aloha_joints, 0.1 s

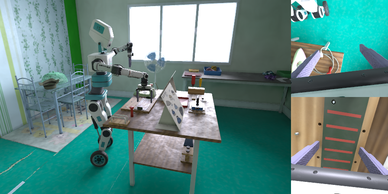R joints 89 48 -105 87 -90 74 -34, 507 -295 55, 0 0 -100, 96 -29 0, 128. L joints 137 77 -110 118 -68 109 -137, 334 361 310, 0 0 -100, 0 100 0, 128. Torso joints 381. Base. Camera 479 -2008 679, 2 95 -32, 100 -2 0
[2.396, 1.342, -1.914, 2.055, -1.184, 1.895, -2.395, 1.00, 1.552, 0.846, -1.834, 1.525, -1.573, 1.293, -0.595, 1.00, 0.381, 0.000, 0.000, 0.000]

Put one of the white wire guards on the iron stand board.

[2.397, 1.341, -1.914, 2.055, -1.184, 1.896, -2.394, 1.00, 1.621, 0.875, -1.801, 1.565, -1.538, 1.380, -0.586, 1.00, 0.381, 0.000, 0.000, 0.000]
